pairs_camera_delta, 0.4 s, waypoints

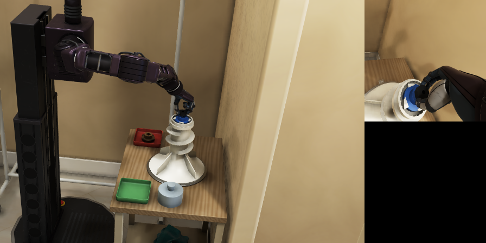R 2 -41 1937, -11 86 49, 91 -12 41, 26, tips 13 20 104, 20 58 105, 6 59 105, -8 34 51, -17 33 46. Base. Camera 1208, 10 -86 -50

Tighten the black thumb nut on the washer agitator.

position x=+1 y=+1 z=+0 rotation rx=-5.5 ry=+47.4 rz=+27.2 grip=-14 thumb thumb_x=+0 thumb_y=+4 thumb_z=-1 index index_x=-1 index_y=-1 index_z=-1 middle middle_x=+0 middle_y=-2 middle_z=-1 ring ring_x=-1 ring_y=+1 ring_z=-2 little little_x=+0 little_y=+0 little_z=-1 | base forward=+0 left=+0 turn_left=+0.0
